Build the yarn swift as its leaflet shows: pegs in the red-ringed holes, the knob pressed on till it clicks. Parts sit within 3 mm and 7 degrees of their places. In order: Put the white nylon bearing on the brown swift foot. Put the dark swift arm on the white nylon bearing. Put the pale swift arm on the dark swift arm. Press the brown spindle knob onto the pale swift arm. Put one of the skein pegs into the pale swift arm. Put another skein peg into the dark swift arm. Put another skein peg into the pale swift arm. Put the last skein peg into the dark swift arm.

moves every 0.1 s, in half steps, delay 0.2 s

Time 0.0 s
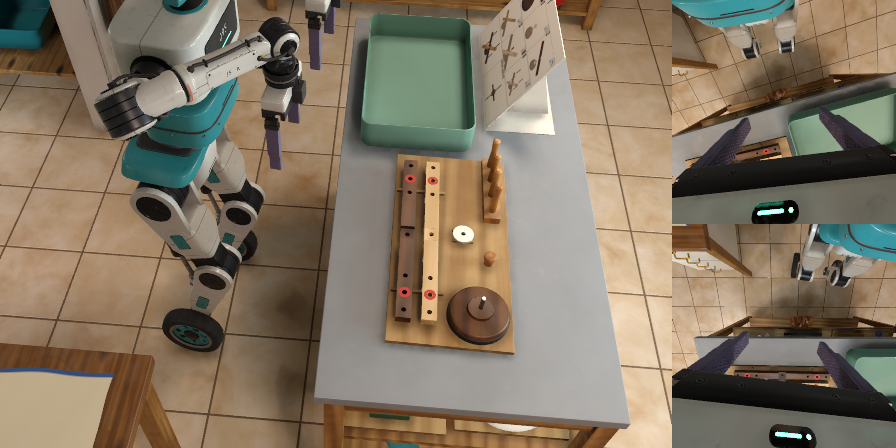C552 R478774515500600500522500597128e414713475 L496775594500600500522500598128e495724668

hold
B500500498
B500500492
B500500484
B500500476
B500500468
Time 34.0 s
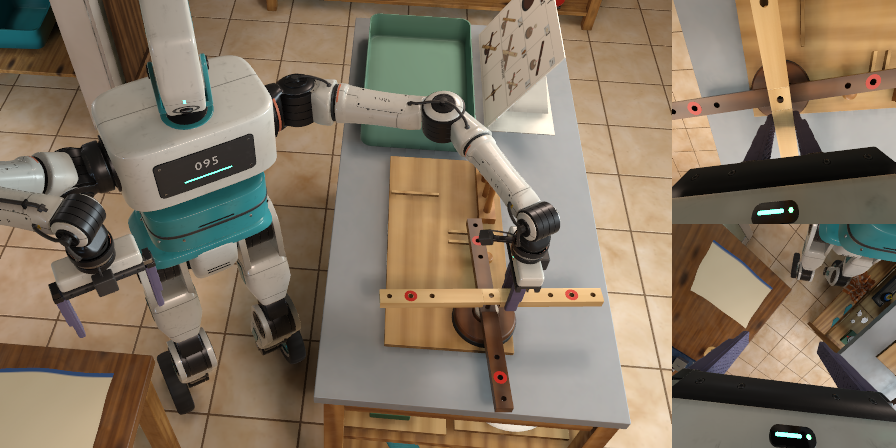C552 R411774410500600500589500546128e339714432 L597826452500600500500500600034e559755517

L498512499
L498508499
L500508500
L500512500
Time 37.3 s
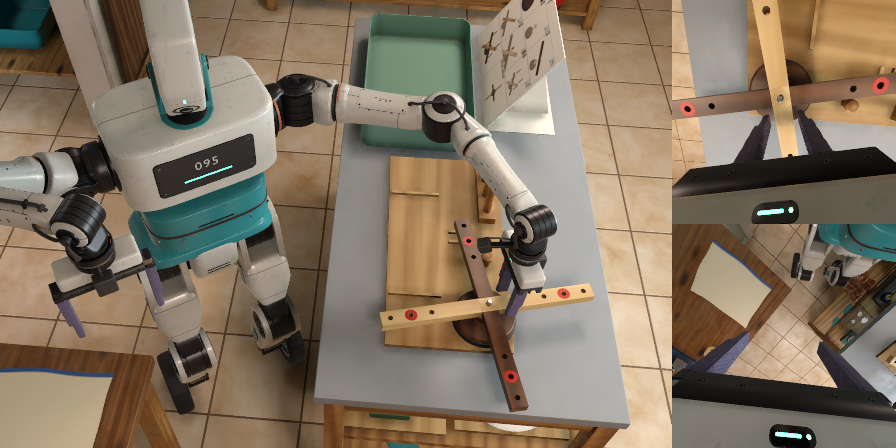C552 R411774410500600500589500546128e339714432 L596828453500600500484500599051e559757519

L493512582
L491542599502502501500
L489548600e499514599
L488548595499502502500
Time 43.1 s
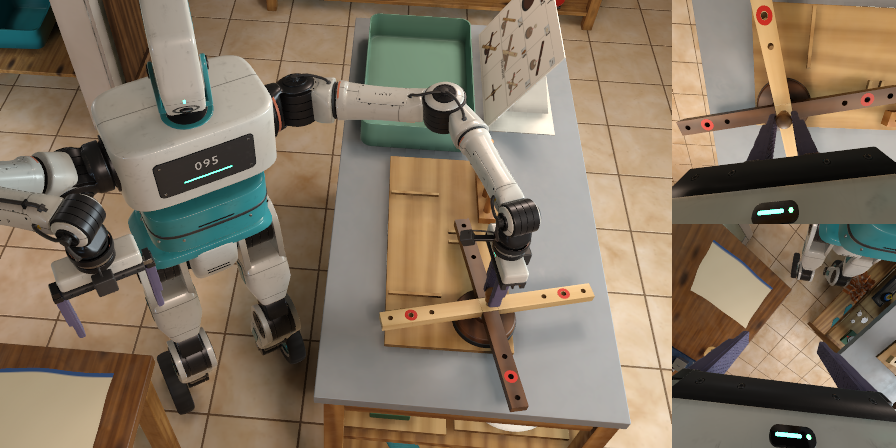C552 R411774410500600500589500546128e339714432 L587823452500600500488500599028e559753521

L500514500
L500518500
L502528501
L502536501
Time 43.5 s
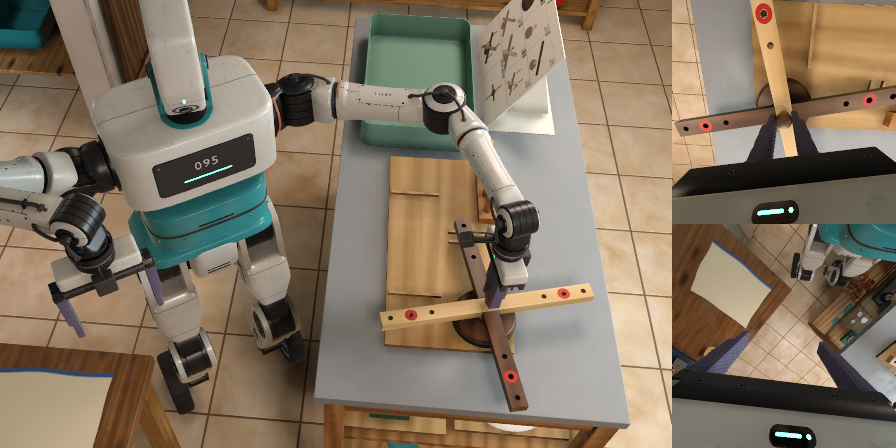C552 R411774410500600500589500546128e339713432 L587824452500600500488500599028e559754521

L502544501
L500532500
hold
hold
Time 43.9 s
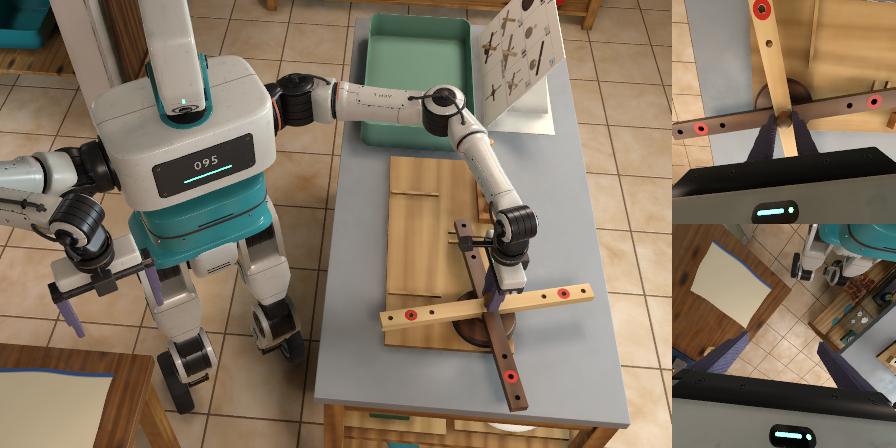C552 R411774410500600500589500546128e339714432 L587827452500600500488500599028e560755521

L500524500
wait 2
L500514500
L500506500
L500500500
L500496500
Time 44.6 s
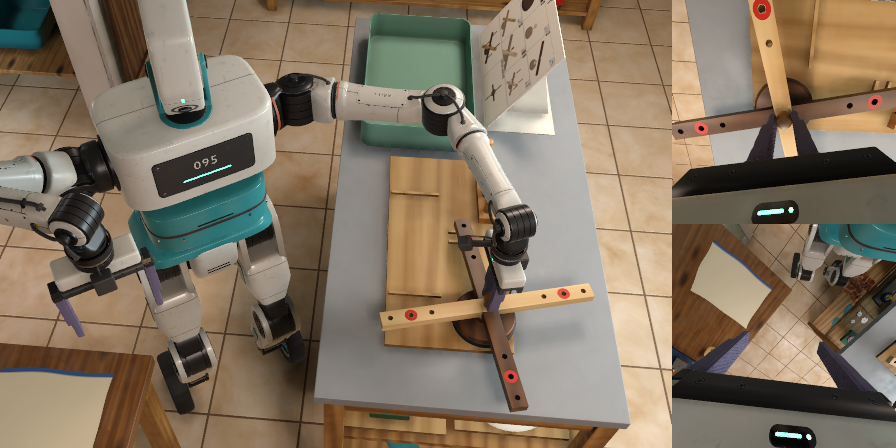C552 R410774410500600500589500546128e339714432 L587827452500600500488500599028e560755522

hold
L500496500
hold
hold
hold
L500496500500498500515
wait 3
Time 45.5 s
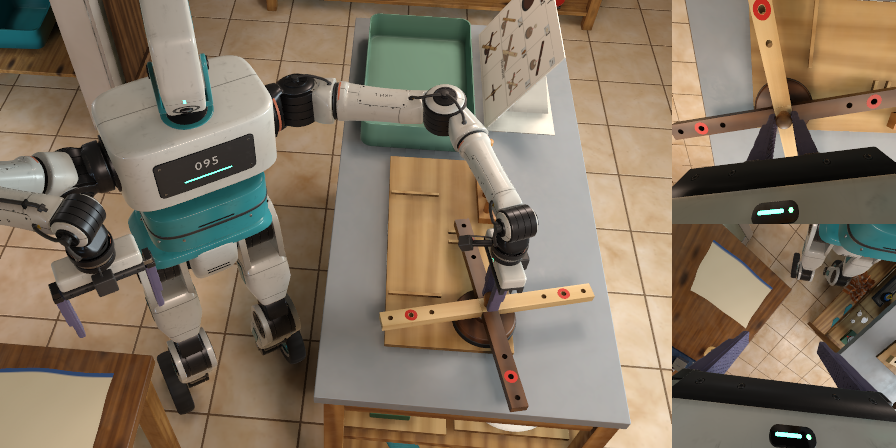C552 R411774410500600500589500546128e339713432 L587827452500600500488500599028e560755522

L500500500502500501500
hold
L500492500
L499472502499502497500
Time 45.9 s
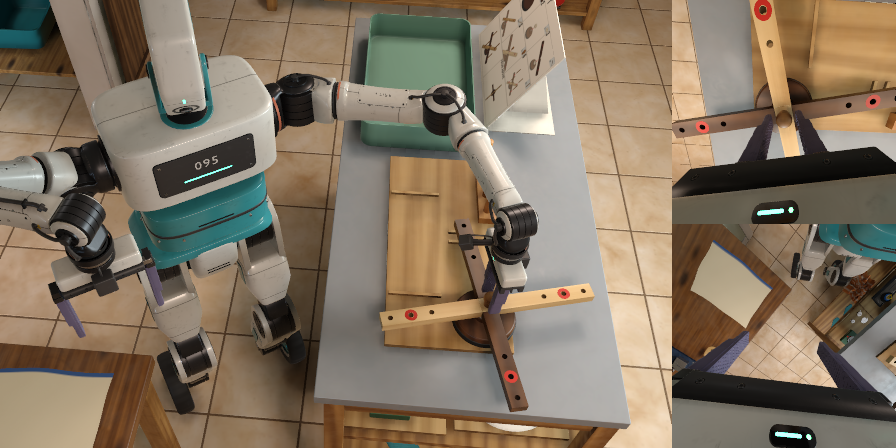C552 R411774410500600500589500546128e339713432 L587826452500600500488500599043e560755521

L502450507500502494491
L504434520501504490500
L505442546500506487500
L507472579500506487500
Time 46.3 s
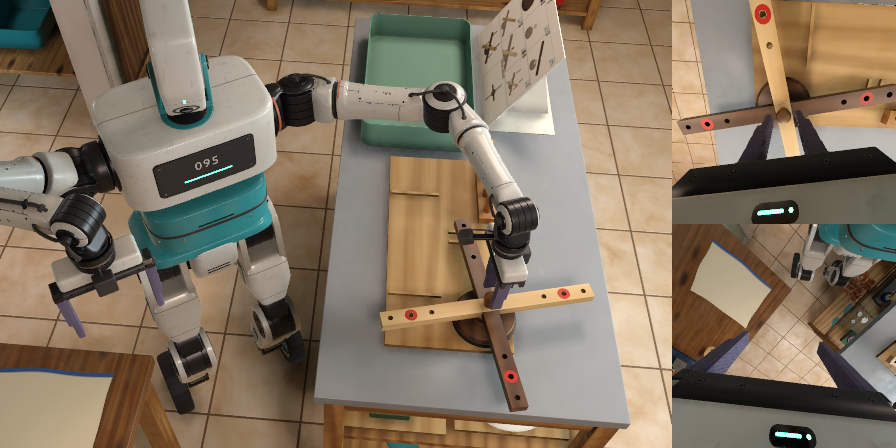C552 R411774410500600500589500546128e339713432 L587820452502600500489500599043e560753523

L508498598500506487500
L509506603500506487500
L507504602503506486500
L507502602503508486500
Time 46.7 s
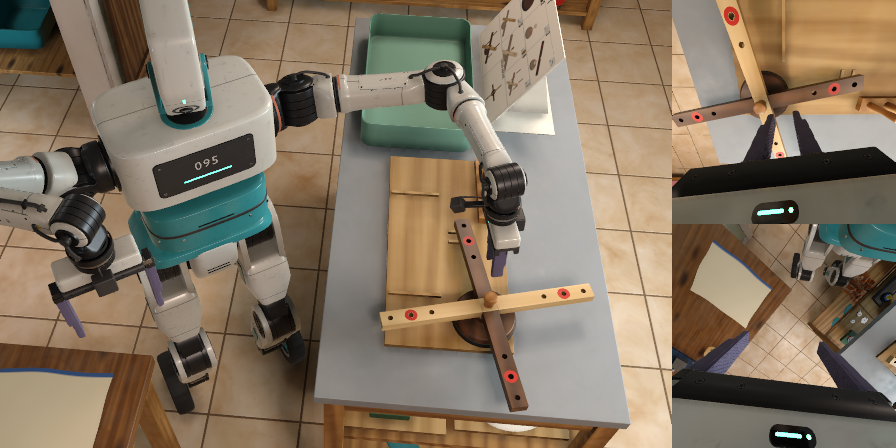C552 R411774410500600500589500546128e339714432 L589813468513599499494501600034e561752540

L509504603502508488500
L509504603502506488500
L507504602502506488500
L507502602502506488500e450548584
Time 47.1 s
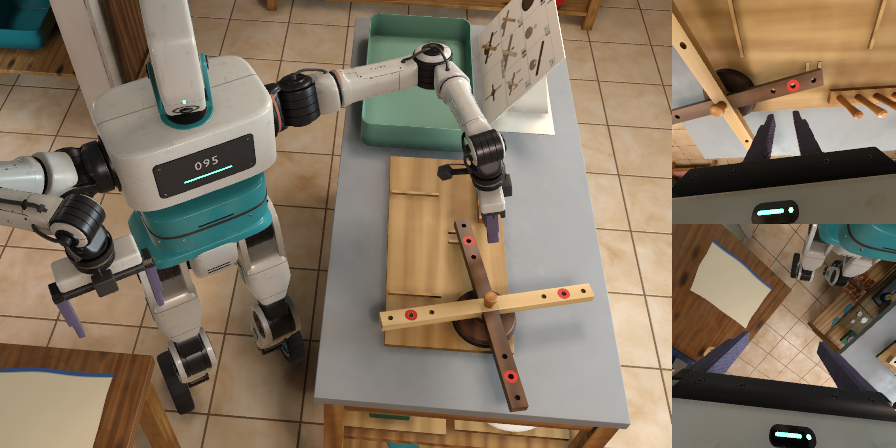C552 R411774410500600500589500546128e339714432 L591814490523597499499502600034e556759563

L507504600502506488500
L508504594502504488500
L507506579502504488500
L504512554501504492500
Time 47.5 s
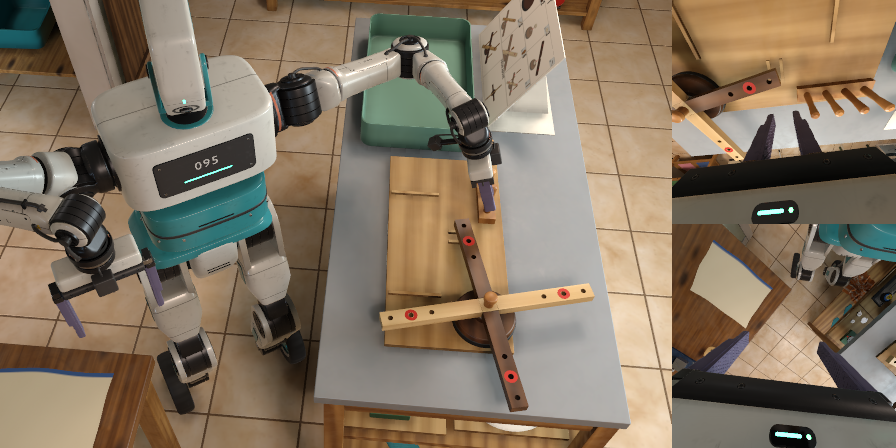C552 R411774410500600500589500546128e339713432 L592814513533594497504501600034e545770583

L502514530501502496500e473518522
hold
hold
L500500500
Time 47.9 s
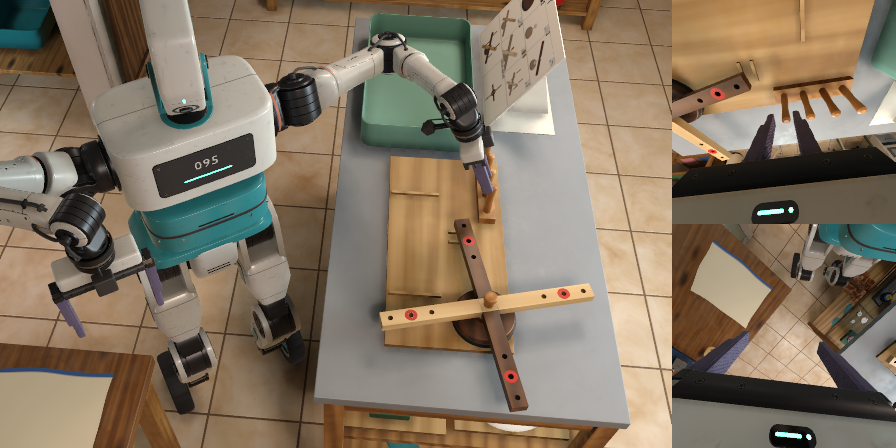C552 R411774410500600500589500546128e339713432 L593816526539592497507500600034e535775592

hold
hold
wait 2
L504516501
L510532501
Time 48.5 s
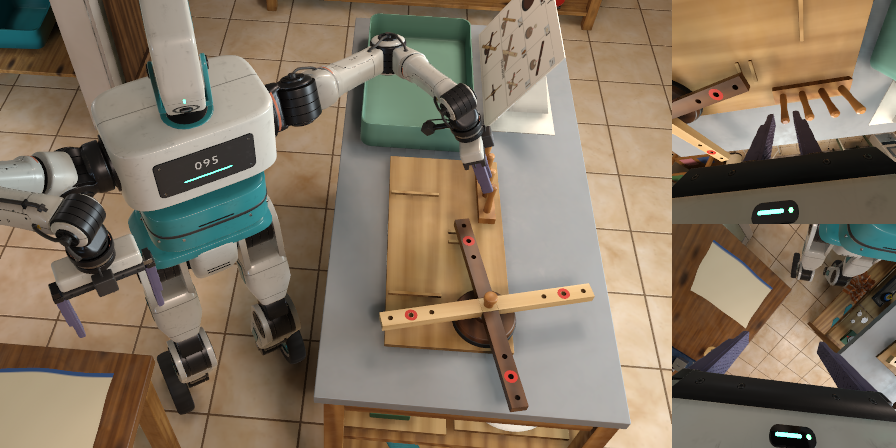C552 R411774410500600500589500546128e339713432 L594816526539592497507500600034e535775592

L521550501
L526562498e500502500
L526564498e504504495
L524558498e506500494
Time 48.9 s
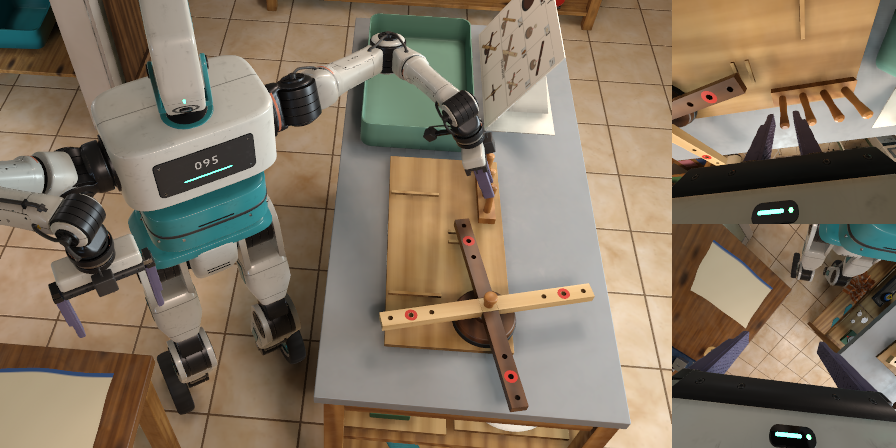C552 R411774410500600500589500546128e339713432 L596823526539592498507500600034e535775593

L518542498
L511528500
L508518501
L506512500
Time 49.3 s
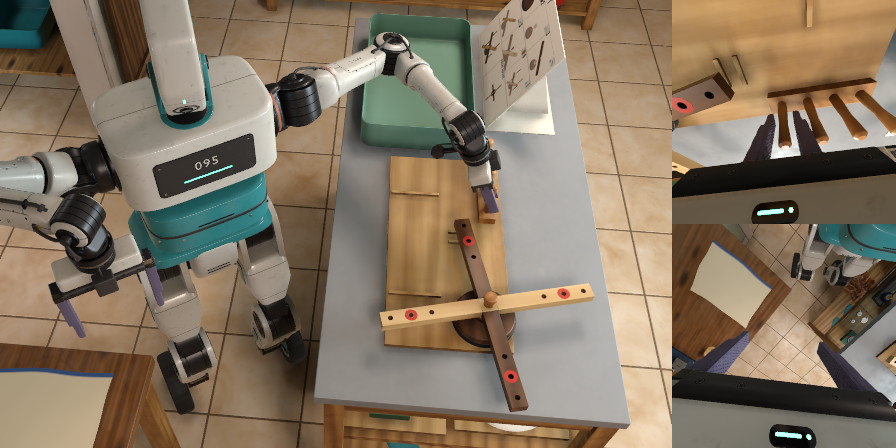C552 R411774410500600500589500546128e339714432 L601835525539592498507500600034e536775591

hold
hold
L500500500500500500467
hold
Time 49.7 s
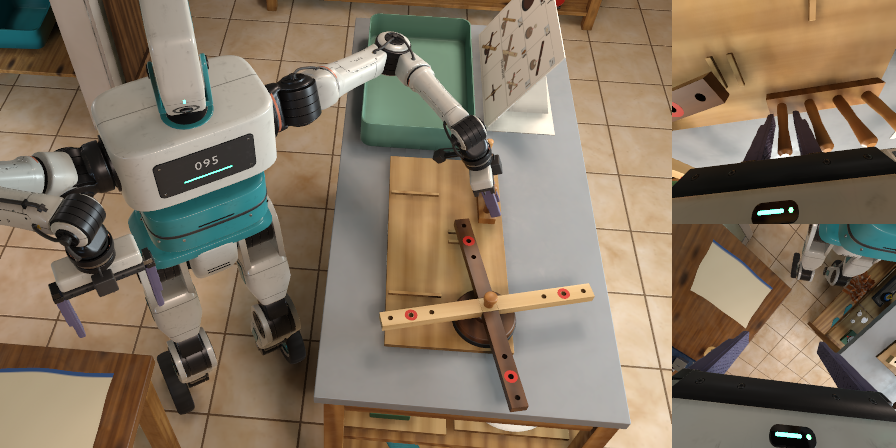C552 R411774410500600500589500546128e339713432 L602838525539592497507500600034e537774591

hold
hold
hold
hold
hold
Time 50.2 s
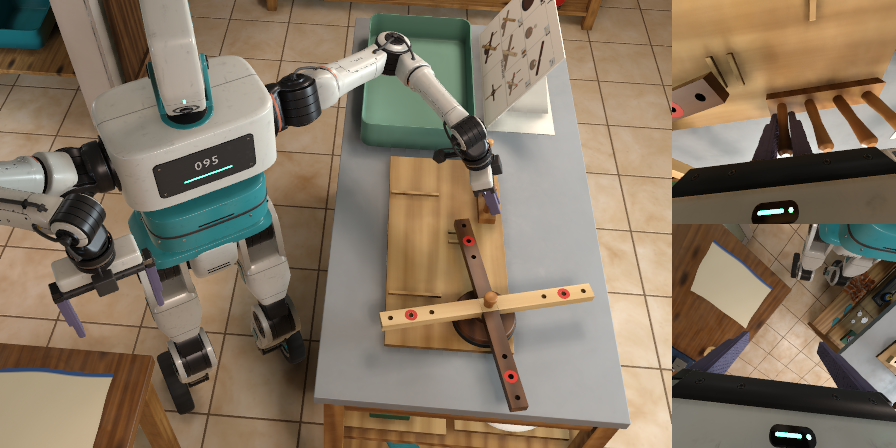C552 R411774410500600500589500546128e339713432 L602838525539592497507500600018e537774591

hold
L500480500
L501460496
L507444481500502500500e515494486
L516438459500506500500e532490469
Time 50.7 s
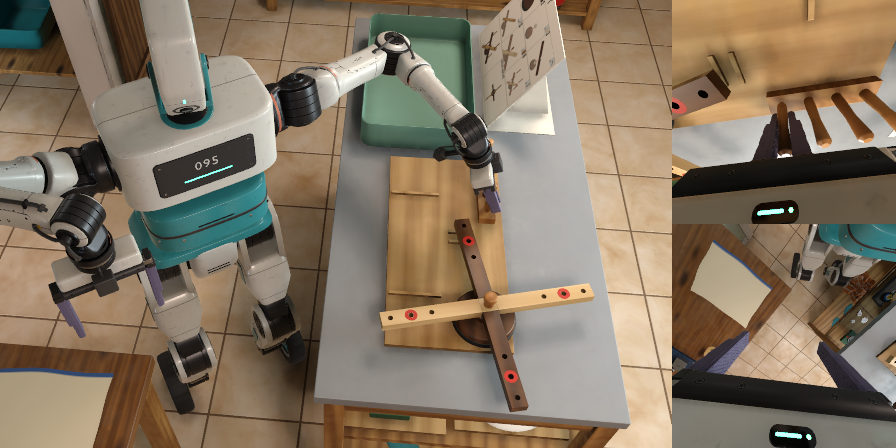C552 R411774410500600500589500546128e339713432 L603835525539592497507500600017e537774591

L531454435500508500500e549476449
L540474416500508500500e559462434
L540486408501508498500
L541488406501510498500
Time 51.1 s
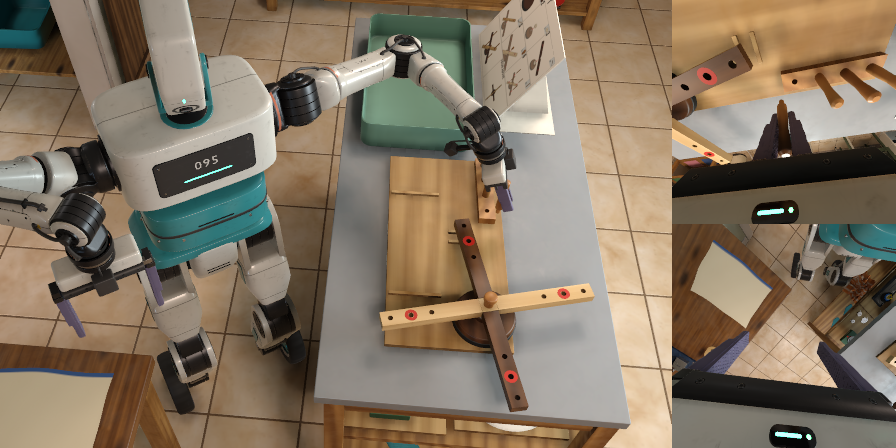C552 R411774410500600500589500546128e339713432 L607825515538592496512500599017e543771585

L543488407498510499500
L543488407498510499500
L541488406499510497500e528460414
L541488406499508497500
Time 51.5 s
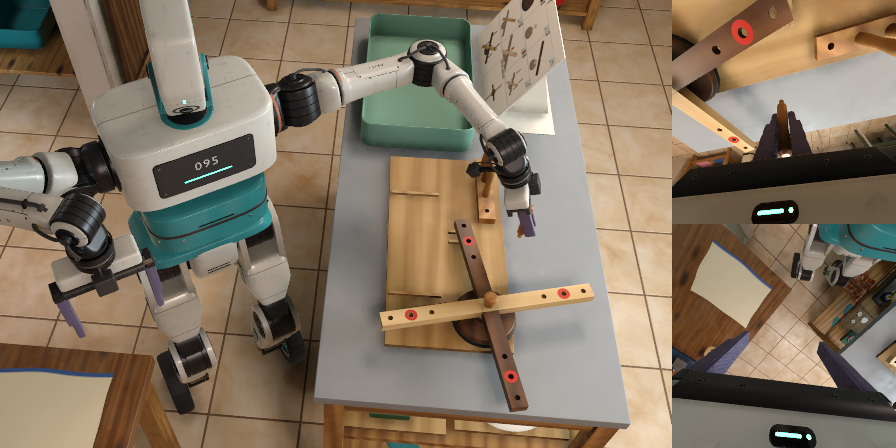C552 R411774410500600500589500546128e339714432 L617822494538592493518500598017e555762567

L543486407498508499500
L542490409500510500500
L541492413499510497500
L537494420499508497500
